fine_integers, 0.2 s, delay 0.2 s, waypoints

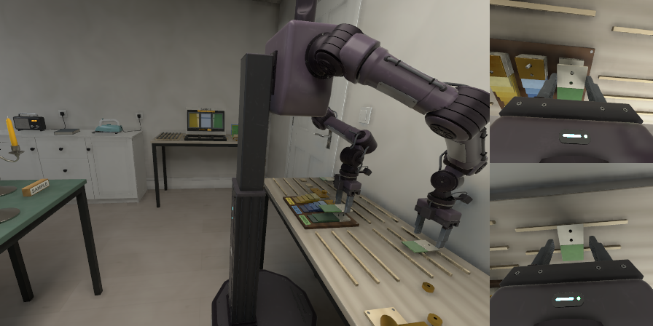R 473 -277 48, 0 0 -100, 1 -100 0, 69. L 273 -79 70, 0 0 -100, 1 -100 0, 55. Base. Camera -266 -824 478, 16 95 -28, 99 -15 4
47337,-27713,4838,-31395,-202,-36,6890,27260,-7890,7007,31396,82,-28,5490,0,0,0

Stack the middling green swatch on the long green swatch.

47332,-27513,4831,-31464,-40,-47,6890,27390,-7756,7055,31442,112,3,4419,53,-4,-5
